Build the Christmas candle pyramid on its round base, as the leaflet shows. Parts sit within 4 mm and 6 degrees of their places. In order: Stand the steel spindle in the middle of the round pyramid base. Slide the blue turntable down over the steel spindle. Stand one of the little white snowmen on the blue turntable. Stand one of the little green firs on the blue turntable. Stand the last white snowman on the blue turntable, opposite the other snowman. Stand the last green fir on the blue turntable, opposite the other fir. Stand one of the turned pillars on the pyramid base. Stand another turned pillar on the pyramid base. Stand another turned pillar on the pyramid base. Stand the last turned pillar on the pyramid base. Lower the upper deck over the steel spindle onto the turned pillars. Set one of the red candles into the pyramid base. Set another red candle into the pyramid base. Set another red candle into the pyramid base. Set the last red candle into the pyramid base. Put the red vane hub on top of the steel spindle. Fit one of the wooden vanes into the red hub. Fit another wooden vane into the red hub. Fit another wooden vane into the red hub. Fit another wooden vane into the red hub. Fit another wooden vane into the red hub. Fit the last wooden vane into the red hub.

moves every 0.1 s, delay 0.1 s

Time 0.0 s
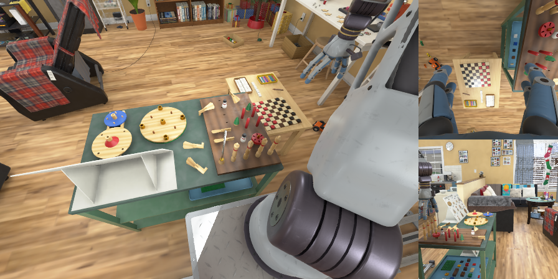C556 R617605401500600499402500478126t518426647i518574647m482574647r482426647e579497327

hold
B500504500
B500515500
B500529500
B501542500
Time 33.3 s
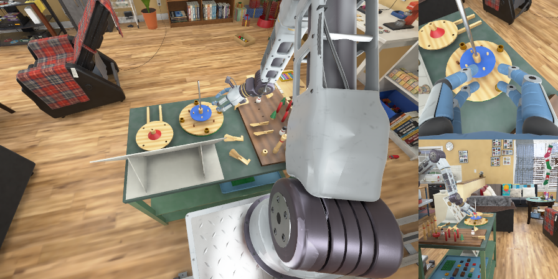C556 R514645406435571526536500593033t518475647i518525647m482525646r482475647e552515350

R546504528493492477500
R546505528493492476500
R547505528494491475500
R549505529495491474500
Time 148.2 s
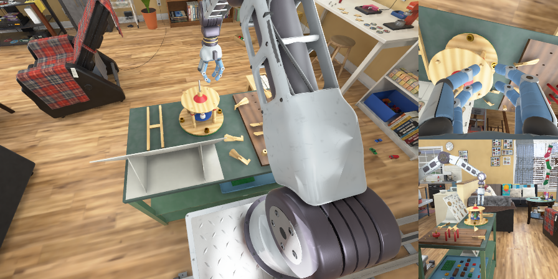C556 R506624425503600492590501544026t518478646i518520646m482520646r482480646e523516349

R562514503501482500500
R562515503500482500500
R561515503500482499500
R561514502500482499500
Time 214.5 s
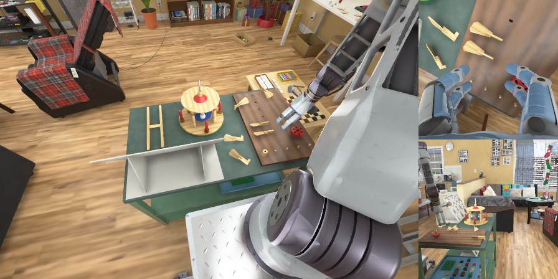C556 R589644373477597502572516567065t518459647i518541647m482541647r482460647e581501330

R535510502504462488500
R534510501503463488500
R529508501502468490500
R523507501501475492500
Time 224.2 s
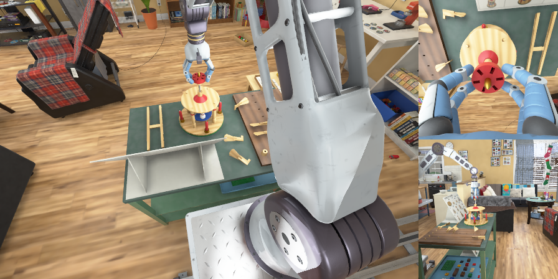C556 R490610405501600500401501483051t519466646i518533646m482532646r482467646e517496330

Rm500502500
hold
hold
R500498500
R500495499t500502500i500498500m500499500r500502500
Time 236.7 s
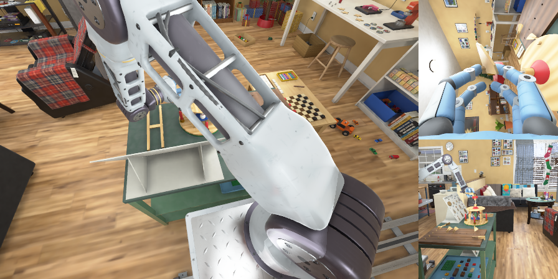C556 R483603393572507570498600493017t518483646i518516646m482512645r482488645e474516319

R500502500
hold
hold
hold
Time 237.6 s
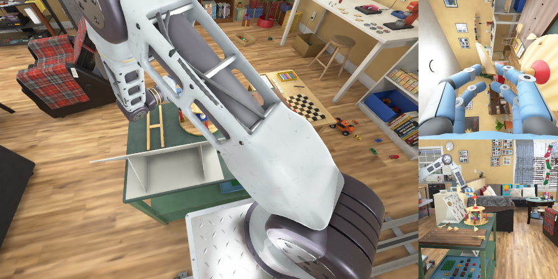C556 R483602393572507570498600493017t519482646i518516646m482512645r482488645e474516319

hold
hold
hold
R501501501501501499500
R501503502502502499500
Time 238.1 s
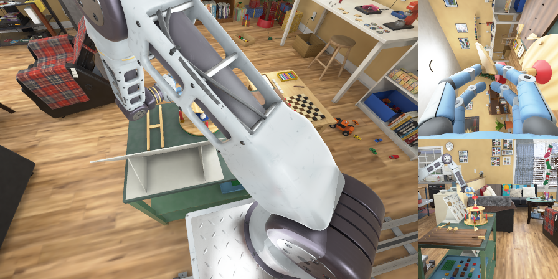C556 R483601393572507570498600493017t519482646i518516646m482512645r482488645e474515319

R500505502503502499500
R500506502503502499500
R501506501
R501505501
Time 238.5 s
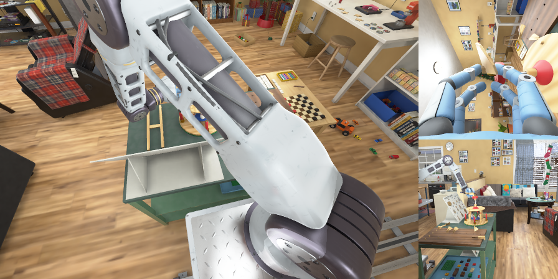C556 R483603393574503568499600497017t519482646i518516646m482512645r482488645e473519321

R500502500
hold
hold
hold
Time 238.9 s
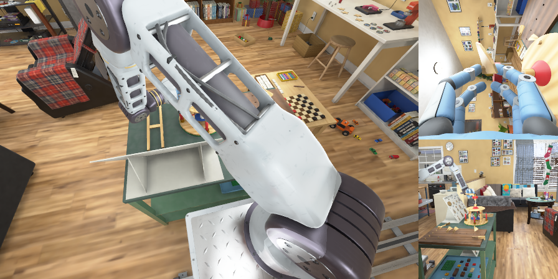C556 R483604393574503567499600497017t519482646i518516646m482512645r482488645e472520321

hold
R500502500
R500505500
R500505500
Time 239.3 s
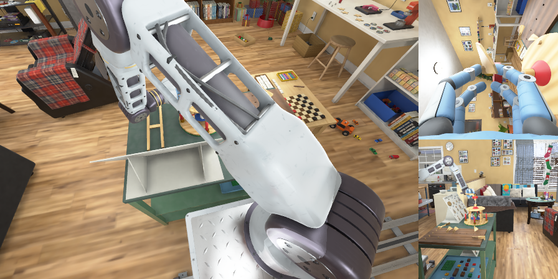C556 R483605393574503567499600497017t519482646i518516646m482512645r482488645e472520321

R500504500t500503500i500497499
R500503500t500501500i500499500
Rt500499500i500501500
Rm500501500r500499500
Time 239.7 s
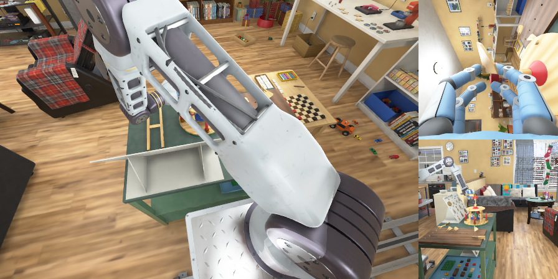C556 R483607393574503567499600497018t519482647i518516646m482512645r482488645e472522322

Rt500499500i500501500m500502500r500498500
Rt500499500i500501500m500502500r500498500
Rt500497500i500503500m500504500r500496500
Rt500493500i500507500m500509501r500491501
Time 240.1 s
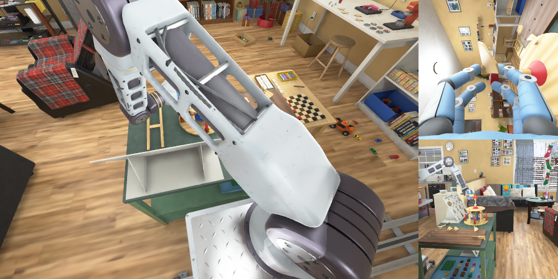C556 R483607393574503567499600497021t519480647i518517647m482514645r482486645e472522322

Rt500495500i500507500m500510501r500490501
Rm500508501r500492501
Ri500503500m500505501r500495501
hold
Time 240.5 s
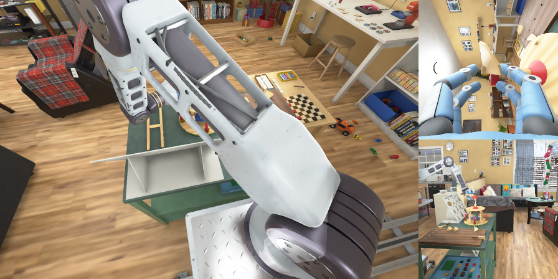C556 R483607393574503567499600497034t519475647i518524647m482523646r482477646e472522322

hold
Rm500501500r500499500
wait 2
R498500499
R496500497
R491499492
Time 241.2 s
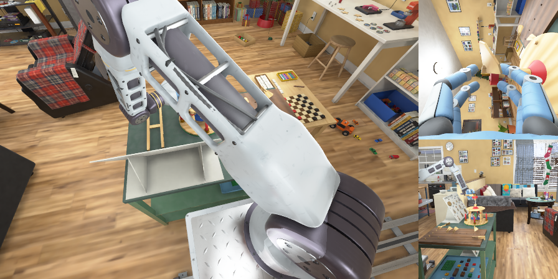C556 R483607393574503567499600497035t519475647i518525647m482525647r482475647e472522322

R486498487t500499500i500501500m500501500r500499500
R481491486501502503500
R481481487501504506500
R484467492502506509500
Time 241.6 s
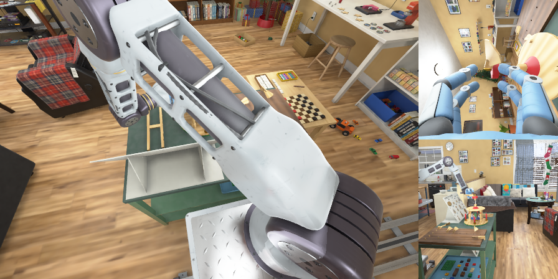C556 R477605389575504567497600498036t519474647i518526647m482526647r482474647e469521318

R490458496504509513500
R503458494506512516500
R517464488507514517500
R532476481508515517500
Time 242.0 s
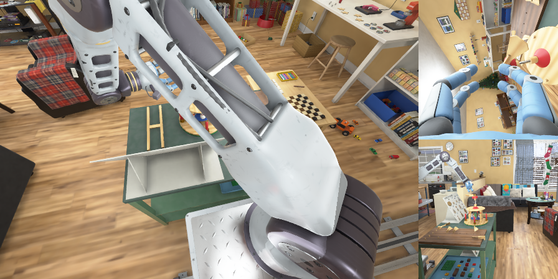C556 R475587384582517555476597507036t519474647i518526647m482526647r482474647e474509312

R543487473508516516500
R549494469509517516500
R552497467509518516500
R552498466510519514500
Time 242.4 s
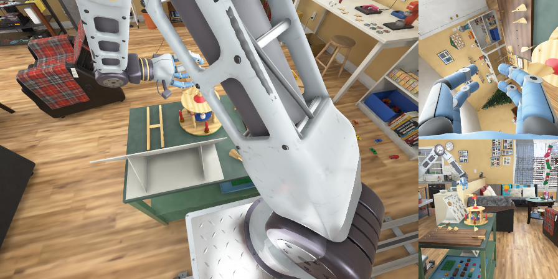C556 R494582372587532538457586527036t519474647i518526647m482526647r482474647e487494307

R553499466510520513500
R553501467511520513500
R552502467512521513500
R550508468513523512500
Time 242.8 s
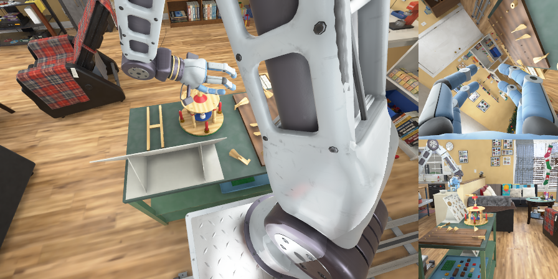C556 R517582357587545519452570554036t519474647i518526647m482526647r482474647e502482302

R547516471514526512500
R538527477514528511500
R529538483515528510500
R517549491514527508500
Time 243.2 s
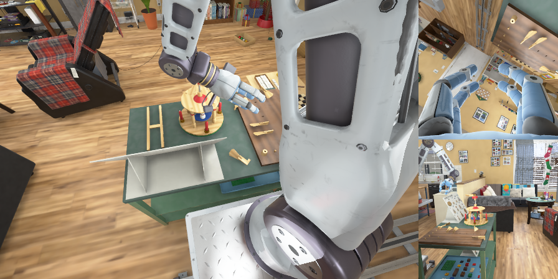C556 R535592344581558497469547583036t519474647i518526647m482526647r482474647e514477301

R507555497514526507500
R500560502514526506500
R499561502513526506500
R498562503513526505500
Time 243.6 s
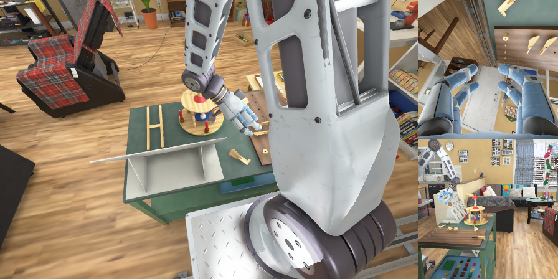C556 R538617342570568479503526596036t519474647i518526647m482526647r482474647e513487317

R498562503513526504500
R498562504512526503500
R498559503512526502500
R498551502511523501500
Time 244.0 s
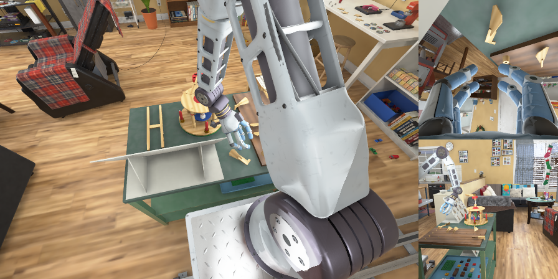C556 R537645343556576467540509591036t519474647i518526647m482526647r482474647e512504336

R499540501508518501500
R500526501505511501500
R500513501503505501500
R499505501502502501500
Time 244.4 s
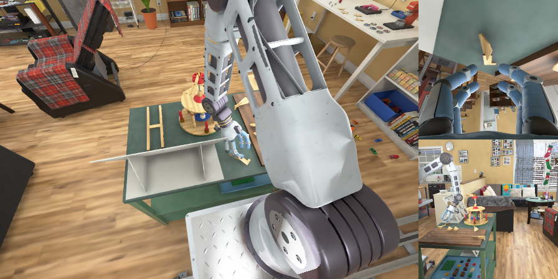C556 R536660344548580463560501580036t519474647i518526647m482526647r482474647e513517347

R500501500
hold
hold
hold
R502505498
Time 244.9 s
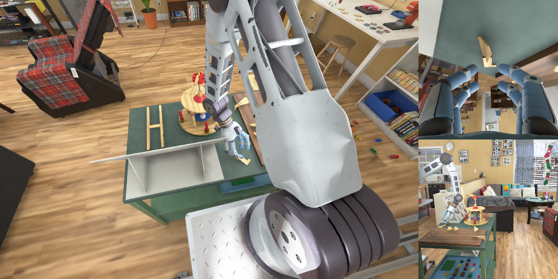C556 R536661344547581464561500579036t519474647i518526647m482526647r482474647e514518347

R505511495
R508517493
R510520492t500502500i500498500m500498500r500502500
R508518493t500506500i500495500m500495500r500505500
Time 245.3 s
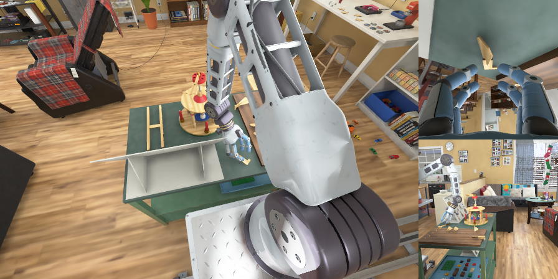C556 R538665342547580464561500579036t519474647i518526647m482526647r482474647e514521349

R505512495i500495500
R503506498t500502499i500497499
Rt500506498i500492498m500492498r500508498
Rt500508498i500488497m500489497r500511497
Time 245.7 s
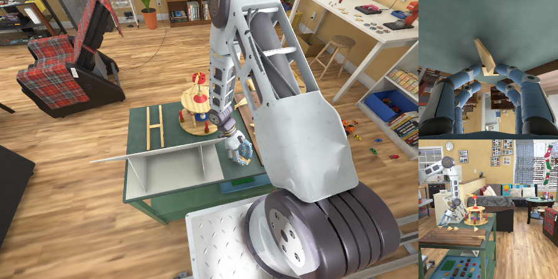C556 R541671340547580464561500579027t518479647i518522646m482522647r482478647e515526352

Rt500508498i500489497m500489497r500511497
Ri500493498m500494498r500506498
Rt500503500i500497500m500500501r500500501
Rt500502500i500498500m500503502r500497502
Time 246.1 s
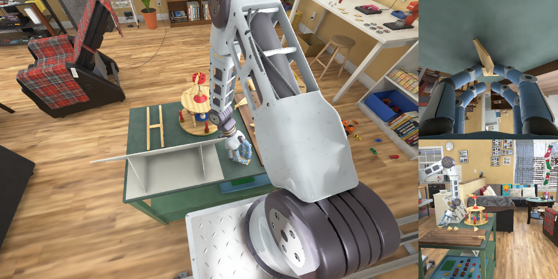C556 R541671340547581464561500579017t518483645i518516645m482511644r482489644e515526352

hold
Rm500502500r500498500
Rt500504499i500495499m500499500r500501500
hold
R500499500m500499500
R500497500t500504499i500494498m500498499r500502499
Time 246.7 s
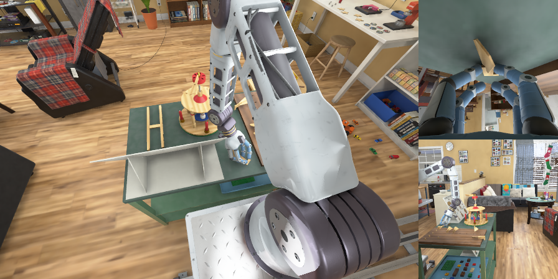C556 R541671340547581464561500579017t518483646i518517646m482513645r482487645e515526352

R500492500t500503499i500495499m500500499r500500499
R500487500
R500480500499501500500m500501500r500499500
R500474501498503500500
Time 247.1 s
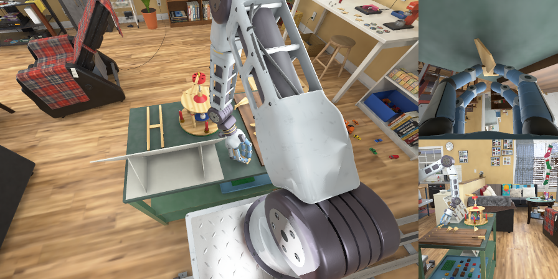C556 R541667340547581464561500579017t518484646i518517646m482512644r482488644e516523351

R500464503496508502500
R499455506492514504500t500504499i500494498
R498447509488522507500i500493498m500498500r500502500
R497443512485528510500t500505498i500492497m500497499r500503499
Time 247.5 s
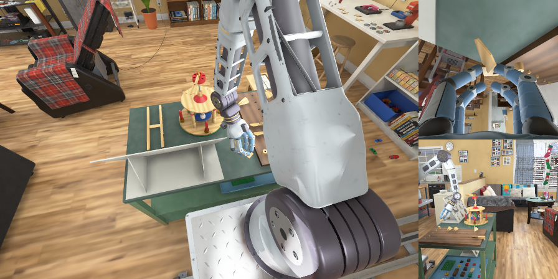C556 R540652341539579453570507571017t518484646i518517646m482512644r482488644e522511345

R495444517485531515500t500506498i500491497m500496499r500504499
R491449524486532519500t500507498i500490496m500496499r500504499
R487457532489533522500i500489496m500496499r500504499
R482464539493533525500t500508497
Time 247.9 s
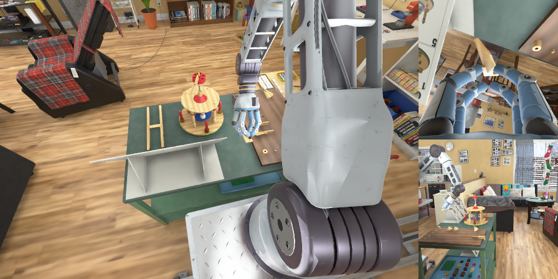C556 R536628347497571429588535531016t518484646i518516646m482509644r482491644e540503342

R479471543497533527500
R477477545501533528500
R476480546505532528500
R476480546509532528500
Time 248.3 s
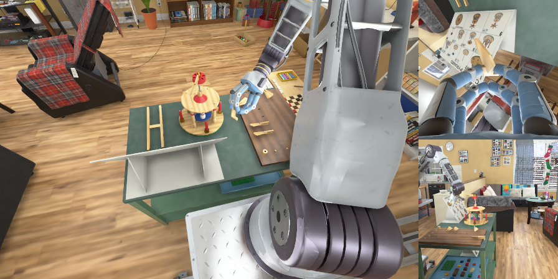C556 R526614366439554442572568488016t518484646i518516646m482507643r482493643e555506343

R476481544513533526500
R476482542516534524500
R476481540518533521500
R477482538519533518500
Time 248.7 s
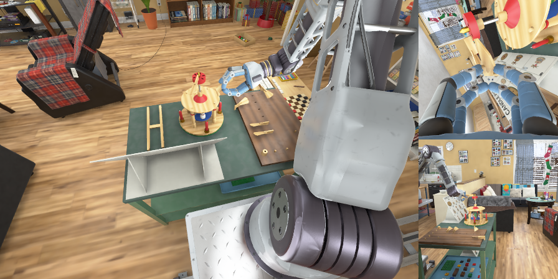C556 R515605384407533481537590478016t518484646i518516646m482507643r482493643e562507342

R479486532519530515500
R483493525516525511500
R489501517511518507500
R494507509506510504500
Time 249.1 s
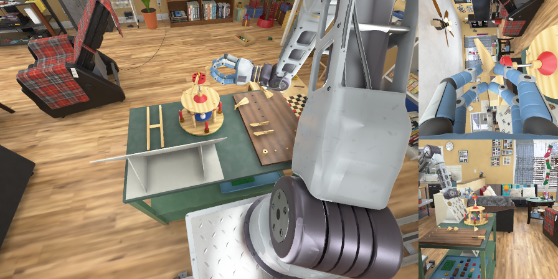C556 R505597402406505534504600498016t518484646i518516646m482507643r482493643e558507343

R497508504503505502500t500506498i500491497m500501500r500499500
R498505501t500503498i500494498m500504501r500496501
Rt500503499i500496499m500505502r500495502
hold
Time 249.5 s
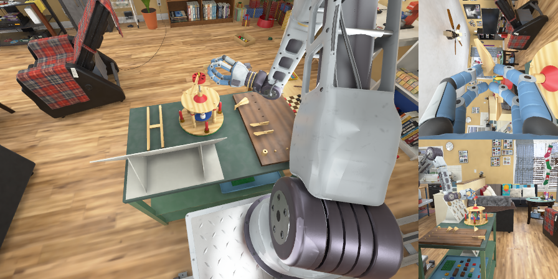C556 R503599405410499544501600504016t518484646i518516646m482508643r482492643e556510346

hold
R500501500
hold
hold
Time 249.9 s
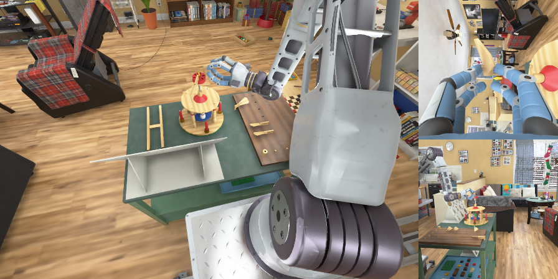C556 R503599405410499544500600504017t518483646i518517646m482512645r482488645e556511346

hold
R500502498500500501500
R500505497500501501500
R499508498500501501500
R499509498500501501500
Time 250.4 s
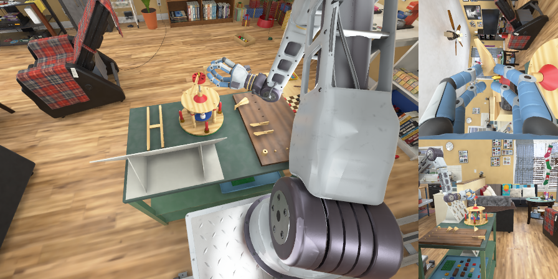C556 R503601404410498544499600504017t518483646i518517646m482512645r482488645e556512347

R499508499
R499505499
hold
R500501500
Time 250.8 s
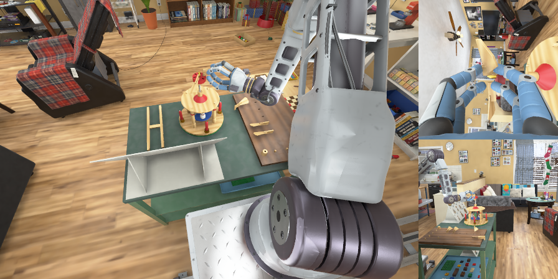C556 R503603404411497545499600504017t518483646i518517647m482512645r482488645e556514349

hold
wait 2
R500501500
R500503500
hold
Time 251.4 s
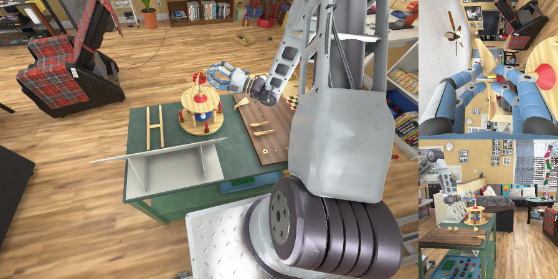C556 R503604404411497545499600504017t518484646i518517647m482512645r482488645e556515349

hold
hold
hold
hold
R500503500
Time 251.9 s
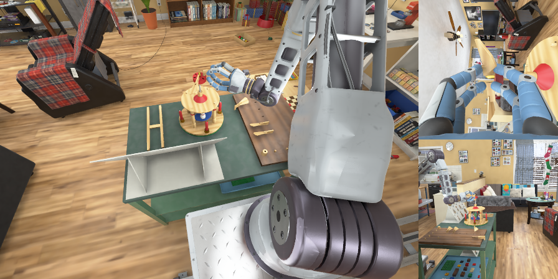C556 R503604404411497545499600504017t518484646i518517647m482512645r482488645e556515350

R500506500t500502499
Rt500501500i500499500
R500501500t500499500i500501500
Rm500501500r500499500
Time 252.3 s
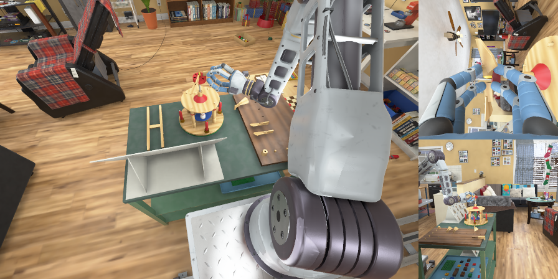C556 R503606404411497545499600504018t518483646i518517647m482512645r482488645e556517350

Rt500499500i500501500m500502500r500498500
Rt500499500i500501500m500502500r500498500
Rt500497500i500503500m500504500r500496500
Rt500494500i500506500m500509501r500491501
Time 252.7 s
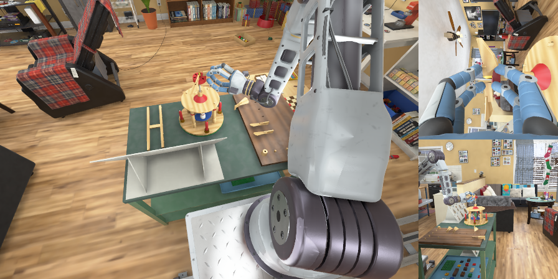C556 R503606404411497545499600504021t518482647i518519647m482514645r482486645e556517350

Rt500494500i500506500m500510501r500490501
Rm500508501r500492501
Rt500498500
hold
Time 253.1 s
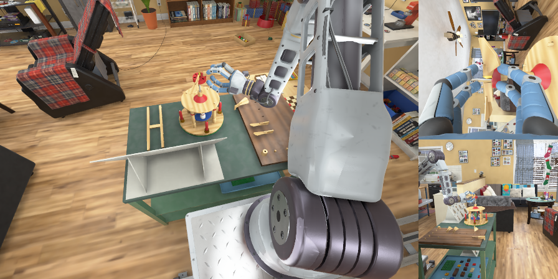C556 R503606404411497545499600504033t518475647i518525647m482523646r482477646e556517350

Rm500502500r500498500
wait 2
R502500499
R505500498
R513500494
